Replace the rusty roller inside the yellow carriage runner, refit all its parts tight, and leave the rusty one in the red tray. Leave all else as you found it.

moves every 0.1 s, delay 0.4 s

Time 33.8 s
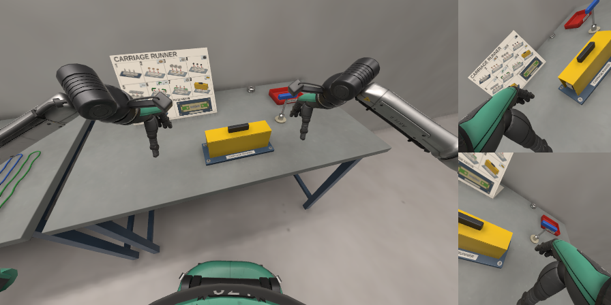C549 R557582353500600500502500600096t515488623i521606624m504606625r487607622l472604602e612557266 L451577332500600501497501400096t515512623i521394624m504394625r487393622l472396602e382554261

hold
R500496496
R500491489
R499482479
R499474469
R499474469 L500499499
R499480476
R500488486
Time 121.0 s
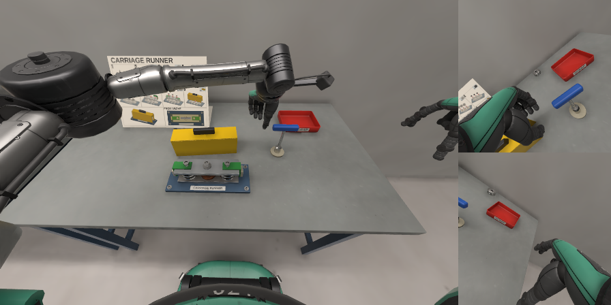C549 R622567320500600500517500599096t515488623i524605624m506606625r490540567l479539560e622562224 L523576349501600501493501400030t515476624i521431625m504430626r488431622l473428610e435528302

L444496489499497500500e451499475
L444496489e455500472
L444497489499498501500e456501468
L444496489499497501500e458501464
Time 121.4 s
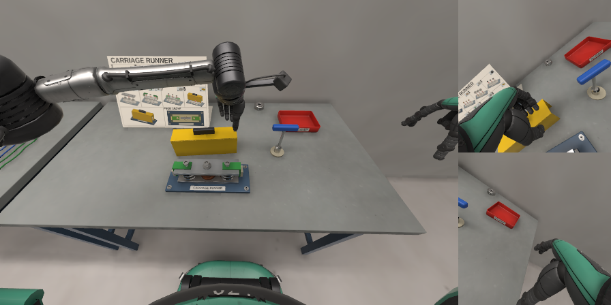C549 R622567320500600500517500599096t515488623i524605624m506606625r490540567l479539560e622562225 L503574345501600501496501400030t515476624i521431625m504430626r488431622l473428610e418528298

L444496489499497500500e461502460
L444496489499498500500e465503457
L444496489499498501500e469502455
L444496490500497501500
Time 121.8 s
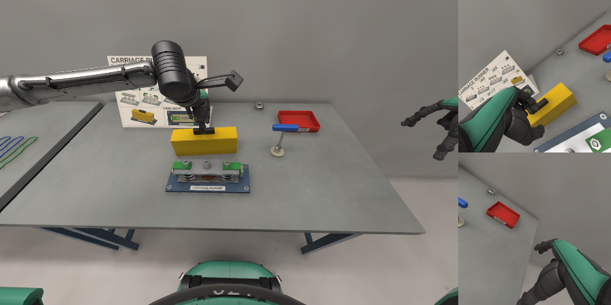C549 R622567320500600500517500599096t515488623i524605624m506606625r490540567l479539560e622562224 L476573340501600501500501400030t515476624i521431625m504430626r488431622l473428610e393528281

L445496490500497500500
L445496489499498500500
L445495489499498500500
L445496489500497500500
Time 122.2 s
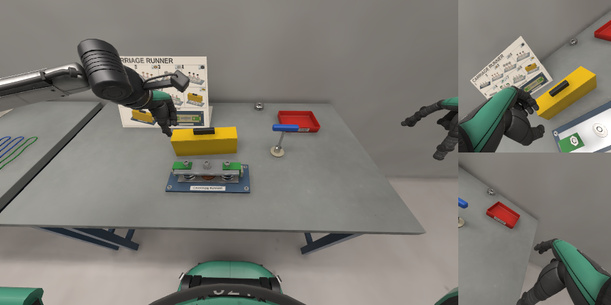C549 R622567321500600500517500599096t515488623i524605624m506606625r490540567l479539560e622562225 L455571336501600500503500400030t515476624i521431625m504430626r488431622l473428610e382529267

L445496489500497500500
L445496489500498501500
L445496490500498501500e498505464
L452496491500497500500e501506472
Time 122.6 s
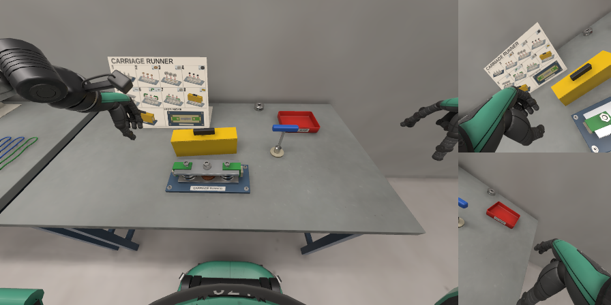C549 R622567321500600500517500599096t515488623i524605624m506606625r490540567l479539560e622563225 L429570332501600500508500400030t515476624i521431625m504430626r488431622l473428610e373531241

L464497493
L478498496
L491499498
hold
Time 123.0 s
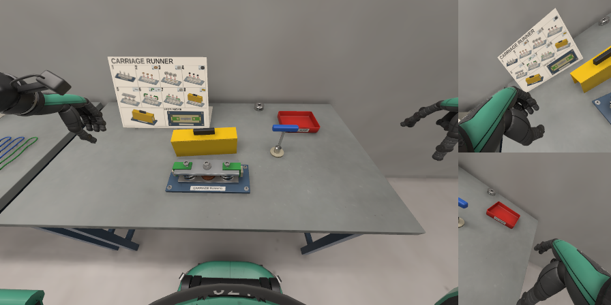C549 R622567321500600500517500599096t515488623i524605624m506606625r490540567l479539560e622563225 L405568327500600500511500401030t515476624i521431625m504430626r488431622l473428610e372532225

hold
hold
L500500500 B500500503
B500500510
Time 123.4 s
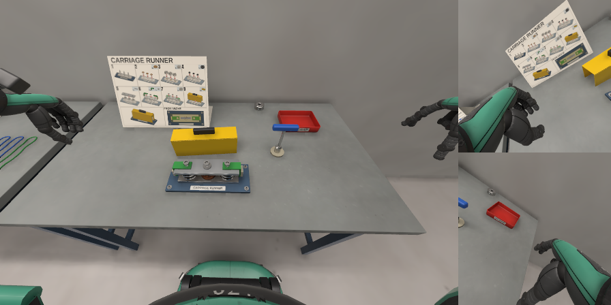C549 R622567320500600500517500599096t515488623i524605624m506606625r490540567l479539560e622562225 L397567325500600500512500401030t515476624i521431625m504430626r488431622l473428610e372533222

B500499521
B500499533
B499500544
B499500553
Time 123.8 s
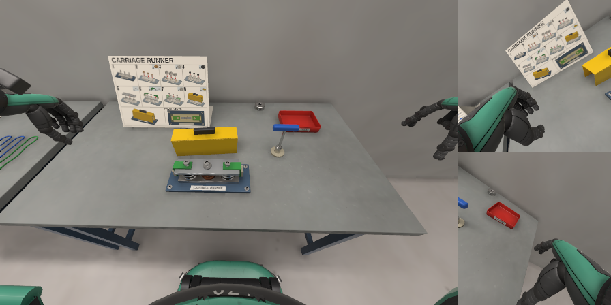C549 R622567320500600500517500599096t515488623i524605624m506606625r490540567l479539560e622562225 L397567325500600500512500401030t515476624i521431625m504430626r488431622l473428610e372533222

B499499561
B499499569
B499499574
B499499577
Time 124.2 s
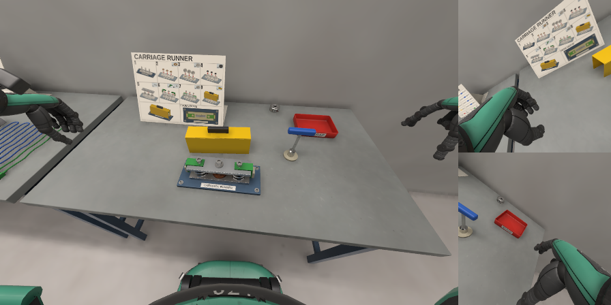C549 R622567320500600500517500599096t515488623i524605624m506606625r490540567l479539560e622562225 L397567325500600500512500401030t515476624i521431625m504430626r488431622l473428610e372532222

B499499579
B499499580
B499499578
B499499575
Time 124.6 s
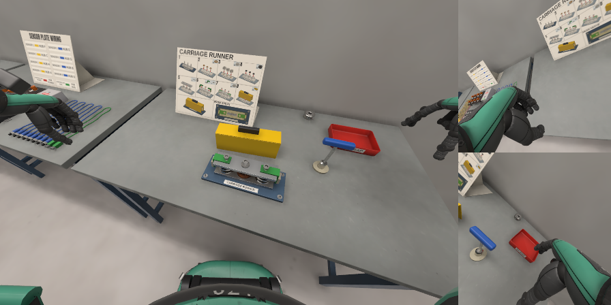C549 R622567320500600500517500599096t515488623i524605624m506606625r490540567l479539560e622562225 L397567325500600500512500401030t515476624i521431625m504430626r488431622l473428610e372532222

B499499570
B499499563
B499499554
B499500545
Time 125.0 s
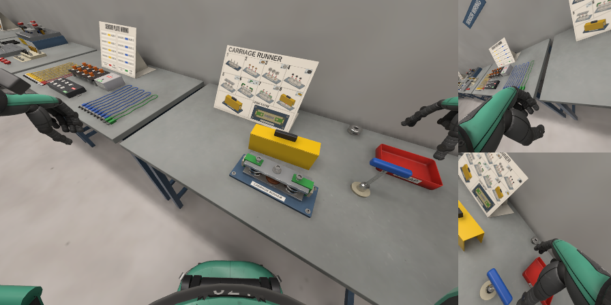C549 R622567320500600500517500599096t515488623i524605624m506606625r490540567l479539560e622562225 L397567325500600500512500401030t515476624i521431625m504430626r488431622l473428610e372533222

B499500534
B500500523
B500500511
hold
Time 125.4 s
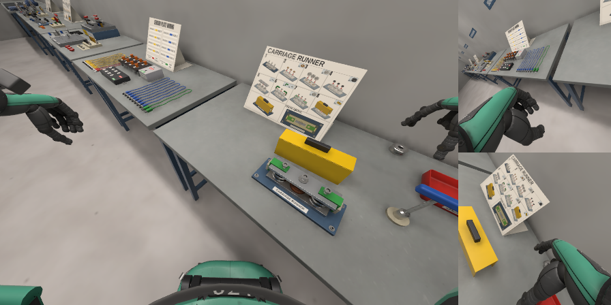C549 R622567320500600500517500599096t515488623i524605624m506606625r490540567l479539560e622562225 L397567325500600500512500401030t515476624i521431625m504430626r488431622l473428610e372533222

hold
hold
R508505502500503500500t500504501i500493501m500496500
R517511506500507500500t500509501i500488501m500490500
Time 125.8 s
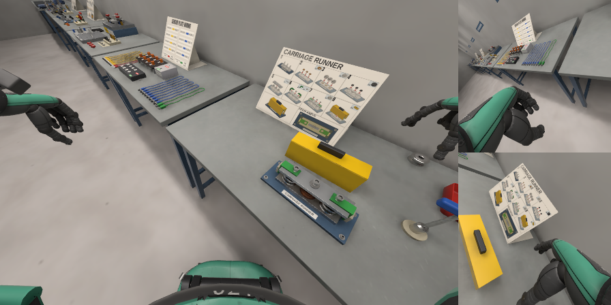C549 R622567320500600500517500599096t515488623i524605624m506606625r490540567l479539560e622562224 L397567325500600500512500401030t515476624i521431625m504430626r488431622l473428610e372533221

R529518510500511500500t500511501i500486501m500488500
R538523513500514500500t500513500i500490500m500488500
R543526515500516500500t500505500i500496500m500495500
R544527515500517500500t500506500i500497500m500495500
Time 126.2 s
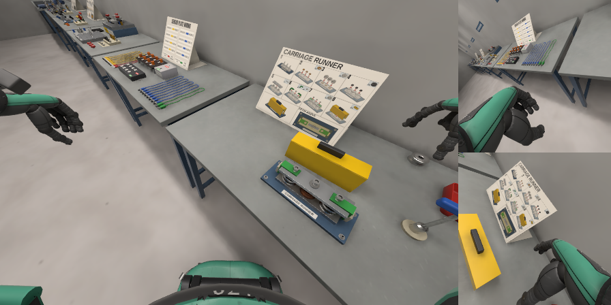C549 R624568321500600500520500598096t515490624i524601625m506604625r490540567l479539560e622562225 L397567325500600500512500401030t515476624i521431625m504430626r488431622l473428610e372533222

R544527515501517499500t500505500m500498500l500500499
R543527515501517499500t500513500i500494500m500494500r500501498l500500498
R543527515501518499500t500502500i500499500m500499500r500500499l500500499
R544527515501518499500t500498500i500501500m500499500
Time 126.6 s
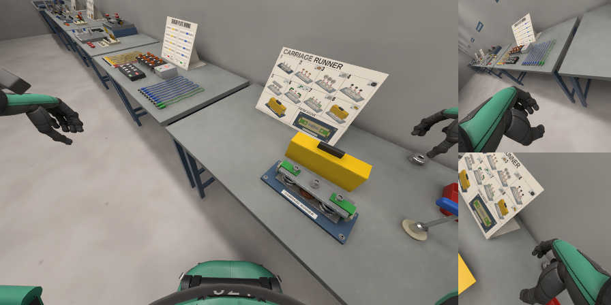C549 R642580328499600499543501590073t515502624i524589626m506592625r490540567l479539560e623560227 L397567325500600500512500401030t515476624i521431625m504430626r488431622l473428610e372533222

R545527514501517499500r500500501
R546527514501517499500
R544528515501517500500
R541527515500517499500
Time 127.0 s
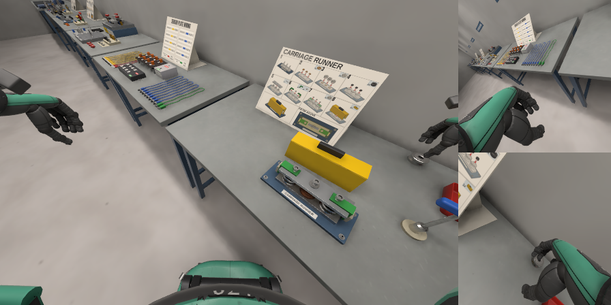C549 R659590333499600500562501579062t515510624i524586626m506588625r490540565l478539559e624557231 L397567325500600500512500401030t515476624i521431625m504430626r488431622l473428610e372533222

R532522512500513499500
R521514508500509499500
R511507504
hold
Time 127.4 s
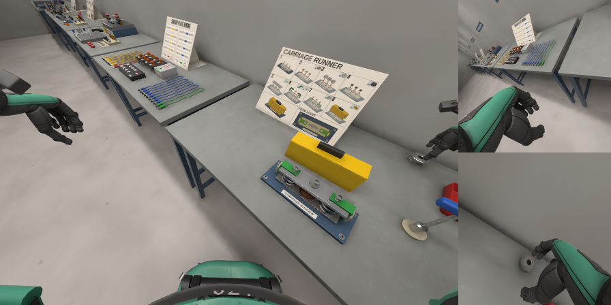C549 R680603340499600500581501559068t515506624i524588626m506589625r490540566l478539559e619559251 L397567325500600500512500401030t515476624i521431625m504430626r488431622l473428610e372533222

hold
hold
hold
hold
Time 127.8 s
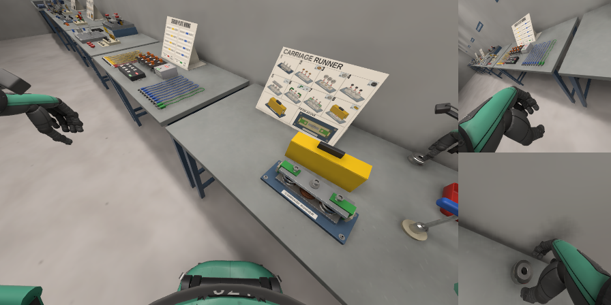C549 R686607342499600500585501552068t515506624i524588626m506589625r490540566l478539559e616558260 L397567325500600500512500401030t515476624i521431625m504430626r488431622l473428610e372533222

hold
R499499501
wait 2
R500500500
hold
